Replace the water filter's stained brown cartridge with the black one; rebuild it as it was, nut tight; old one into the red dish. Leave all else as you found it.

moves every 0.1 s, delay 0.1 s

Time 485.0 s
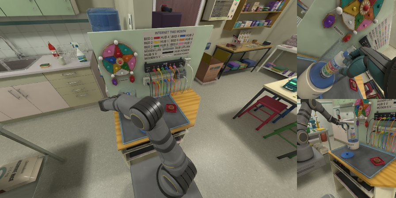C544 R459633384514592537533460586020t512523604i517554605m504555605e502565300 E482544

Ri501501500
hold
R501501500
hold
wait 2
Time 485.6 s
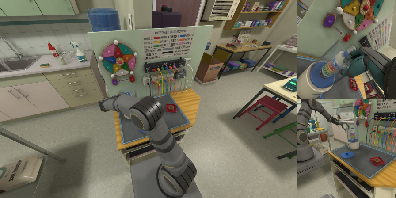C544 R459633384514592537533460586021t513523604i518556605m504556605e502565300 E482544

R501490501t500496500i500504500m500504500
R501479501t500491500i500509500m500509500
R501466501t500487500i500514500m500513500
R501460500
R506463498499501501500m500506500
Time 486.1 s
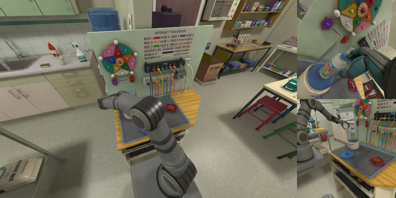C544 R459627384514592537533460586037t512515604i518564605m504564605e503563299 E482544

R513471495498503502500t500497500
R527485490496505503500
R538499486495507503500
R547514482493510504500
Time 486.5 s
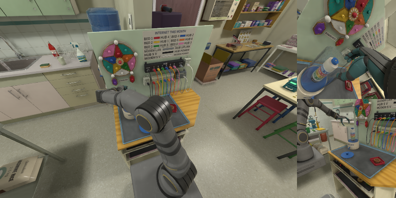C544 R464617381513593534537464586049t512509604i518570605m504570605e510558293 E482544

R549525481492512505500
R548534482491513506500
R546539483491514506500
R542544484490514506500
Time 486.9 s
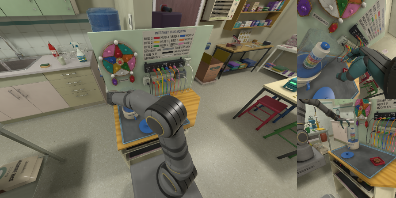C544 R480626374511597524550474582049t512509604i518570605m504570605e516555290 E482544

R539547486490514506500
R535551487490514506500
R531553489491514506500
R527555491491513505500e496510522
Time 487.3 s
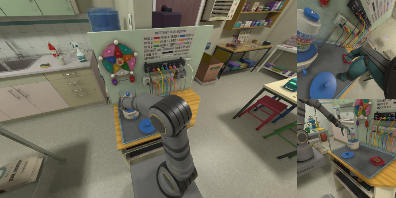C544 R492640369507599513564486576049t512509604i518570605m504570605e516555291 E482544

R523557492492511505500
R517559494493509504500
R513557496495507503500
R508549498
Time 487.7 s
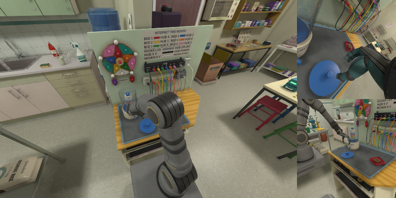C544 R500660365502600502574497567049t512509604i518570605m504570605e514559299 E482544

R504537499
R502521499
R501509500
hold
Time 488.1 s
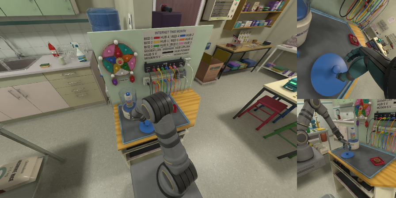C544 R502675364500600500577500564049t512509604i518570605m504570605e510565306 E482544

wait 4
R500499501
hold
hold
R500500500
hold
hold
R500508500t500502500i500498500
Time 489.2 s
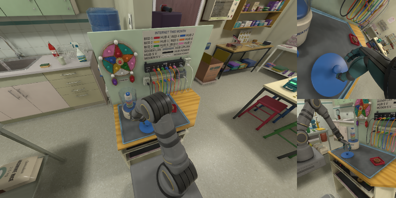C544 R502675365500600500577500564049t512509604i518570605m504570605e510565307 E482544

R499517500500500501500t501508500i500495500m500498500
R499522500t500503500i500497500
R500521500t500504500i500498500
R501518500t500509499i500494500m500496500
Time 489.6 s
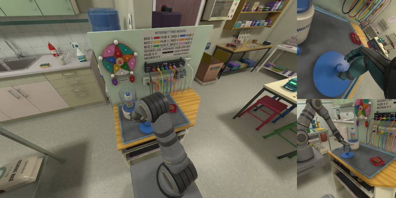C544 R501680365500600500577500564042t513513604i518567605m504569605e508568309 E482544

R501515500t500504500i500495500m500495500
R500510501t500503500i500495500m500495500
Rt500502500i500496500m500495500
Rt500503500i500496500m500495500
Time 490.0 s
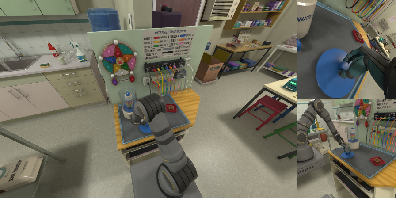C544 R502686365500600500577500564032t513518604i518561605m504563605e505572312 E482544

Ri500496500m500495500
Rt500503500i500496500m500495500
Rt500503500i500496500m500495500
Rt500499500i500496500m499500500
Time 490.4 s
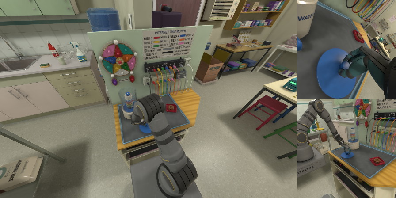C544 R501686365500600500577500564024t513520604i518556605m504557605e505572312 E482544

Rt500505499i500498499m500499499
Rt501513496i499494498m500497498
Rt502520494i499491497m500494498
R501499500t501517495
Ri500489497m500493498
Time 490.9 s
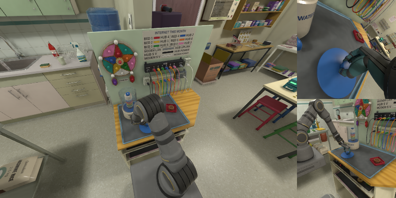C544 R501686365500600500577500564020t513524603i517555605m503557605e505572312 E482544

Rm501493498
Rt501515496
hold
R500498500
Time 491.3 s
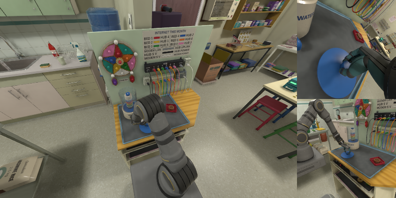C544 R502686365500600500577500564019t513524604i518554605m503556605e505571312 E482544

R500493500
R500484500
R501468501500497500500
R500453501500493500500
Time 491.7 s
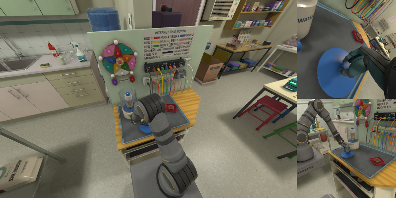C544 R501683364500600500577500564019t513524604i518554604m504556605e507568309 E482544

R500442501500490500500
R498438501500487500500
R497437502500486500500
R495436503500484500500
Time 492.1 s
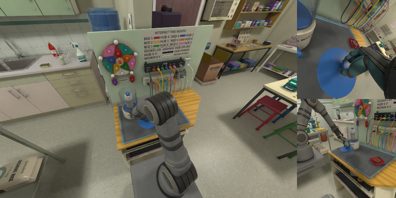C544 R501666365499600500570500572019t513524604i518554604m504556605e514560300 E482544

R493436505500483500500
R491437506500482500500
R489438508500482499500
R486439510500482499500
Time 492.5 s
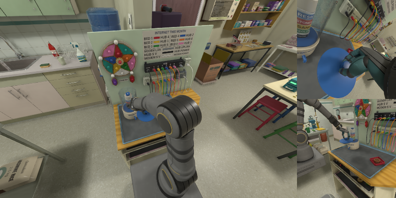C544 R499643366499600500554500584019t513524604i518554604m504556605e522553287 E482544

R482440513500481499500
R479442517500481500500
R474446521500482500500
R470451525500482500500
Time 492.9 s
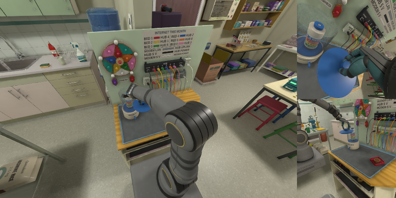C544 R492620371500600500531500595019t513524604i518554604m504556605e525551281 E482544

R465459531500483500500
R461466536500484500500
R458478540500486500500
R457489542500487500500
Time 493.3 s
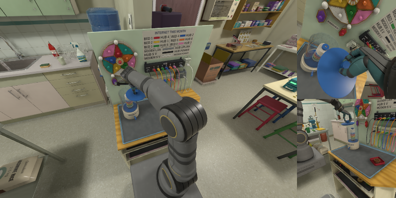C544 R481607380500600500514500599019t513524604i518554604m504556605e522553288 E482544

R460503542500490501500
R465514539501494501500t502517495
R475523529501497501500
R485525518
